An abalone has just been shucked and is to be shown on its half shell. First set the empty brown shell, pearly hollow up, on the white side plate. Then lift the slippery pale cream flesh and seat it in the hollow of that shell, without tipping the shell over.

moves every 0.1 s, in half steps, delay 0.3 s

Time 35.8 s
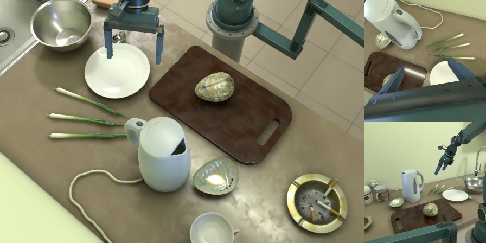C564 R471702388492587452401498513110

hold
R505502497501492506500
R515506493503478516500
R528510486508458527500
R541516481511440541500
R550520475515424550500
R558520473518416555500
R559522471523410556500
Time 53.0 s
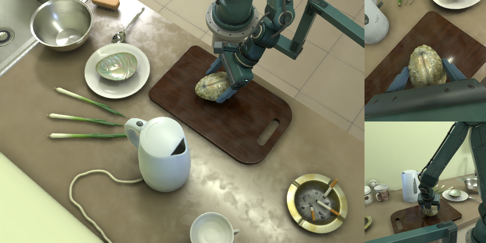C564 R524742393449585485473500596083

R407458524500508502500
R392480530500506502500
R386490531498506502500
R386494531498506502500
R386496531498506502500
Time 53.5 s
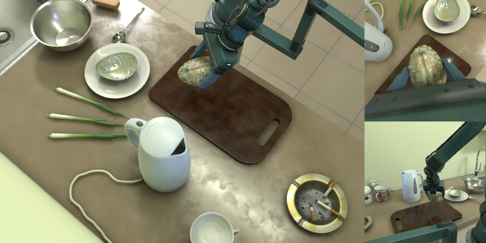C564 R508728397449585489478500598083

R389494528500506502500
R389494528500506502500
R386494529500506502500
R388496531498506502500
R395502527498506502500
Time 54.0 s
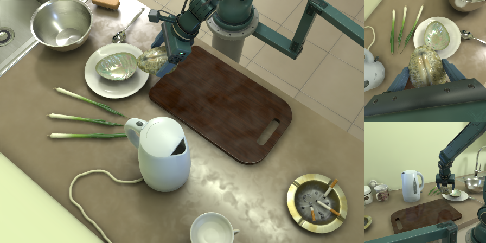C564 R480727405447585491483500599083

R409512524500506502500
R434530516500504502500
R459542511500504502500
R485540505
R496530501
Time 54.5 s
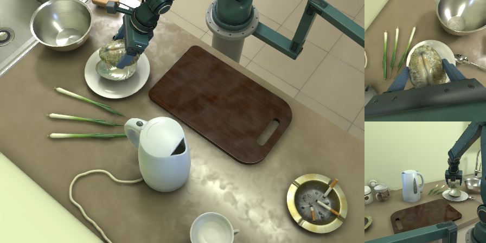C564 R454728412446584494488500599083

R500516500
hold
R500498500500502500500
hold
hold
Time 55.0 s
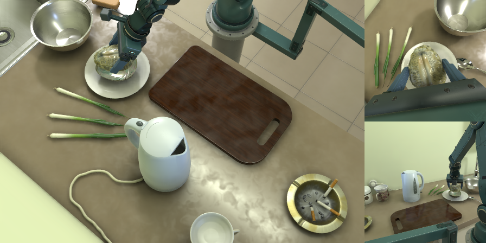C564 R450736413446584495490500599083

R502500500
R502508500
R500524500
R500532500
R500532500
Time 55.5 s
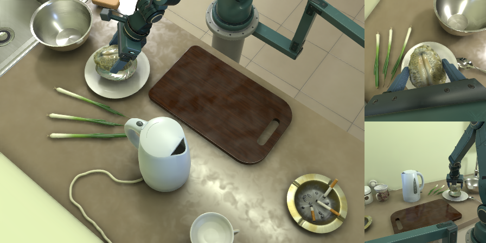C564 R451736413446584495490500600083

R500524500
R500522500
R500514500
hold
hold
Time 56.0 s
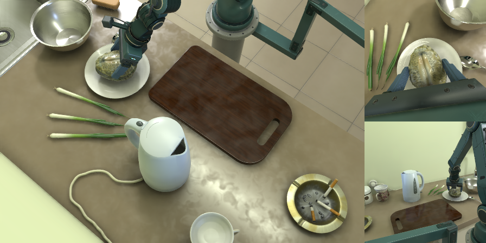C564 R450743413446584495490500600083

hold
R500500500500500500527
hold
hold
hold
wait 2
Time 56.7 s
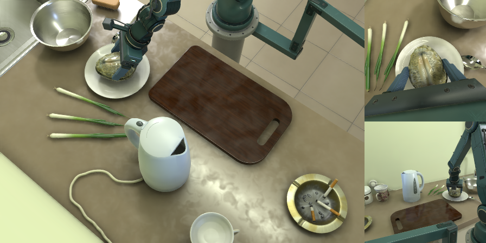C564 R450744413446584495490500600092

R504492501
R509478502
R515458501
R521440502
R525428503
R528422504
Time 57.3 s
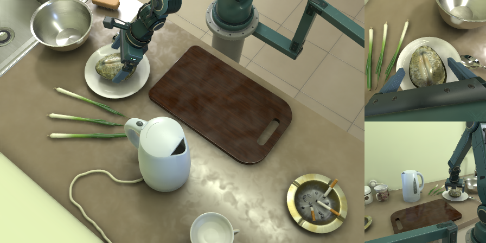C564 R451742413446584495490500600110

R527426502
R523436501
R519448502
R513460501
R508474500
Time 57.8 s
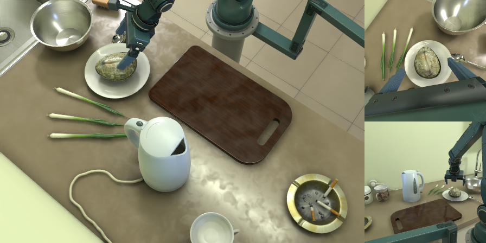C564 R457725414446584495490500600110

hold
hold
hold
hold
R500500500
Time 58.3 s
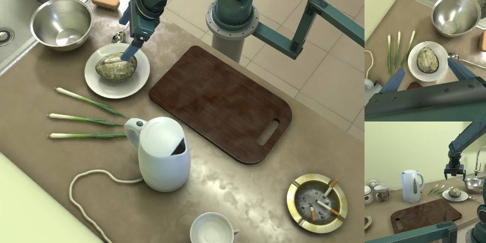C564 R461716414446584495490500600110

hold
hold
hold
hold
hold
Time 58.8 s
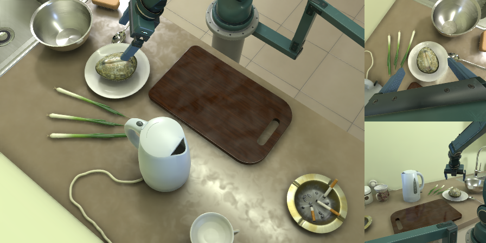C564 R461716414446584495490500600110

hold
hold
hold
hold
hold
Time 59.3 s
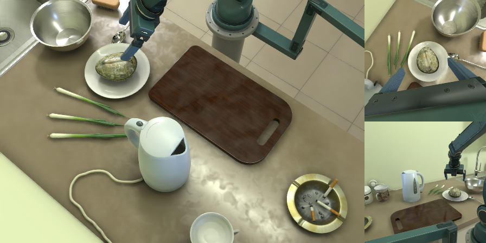C564 R461716414446584495490500600110

done
